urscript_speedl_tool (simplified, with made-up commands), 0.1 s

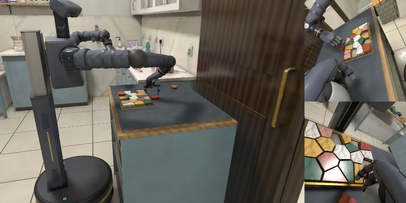R 2 431 1284, 0 100 0, -97 0 24, 42, tips 15 8 125, 15 85 126, 7 44 74, -10 40 65, -22 39 60. L -296 310 1557, 0 100 0, -61 0 79, 40, tips 15 -9 125, 15 -85 126, 7 -44 74, -10 -41 66, -21 -39 60. Base. Camera 1334, 0 36 93, 100 -1 0

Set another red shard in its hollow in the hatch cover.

right: speedl(in_tool([-0.059, -0.058, 0.051, -0.07, -0.03, 0.70]), a=5)
right: rq_move(144)
right: set_thumb([0.000, 0.000, 0.000])
right: set_index([0.000, 0.000, 0.000])
right: set_middle([0.000, 0.000, 0.000])
right: set_ring([0.000, 0.000, 0.000])
right: set_little([0.000, 0.000, 0.000])
left: speedl(in_tool([0.000, 0.000, 0.000, 0.00, 0.00, 0.00]), a=5)
left: rq_move(149)
left: set_thumb([0.000, 0.000, 0.000])
left: set_index([0.000, 0.000, 0.000])
left: set_middle([0.000, 0.000, 0.000])
left: set_ring([0.000, 0.000, 0.000])
left: set_little([0.000, 0.000, 0.000])
set_base([0.000, 0.000, 0.00])
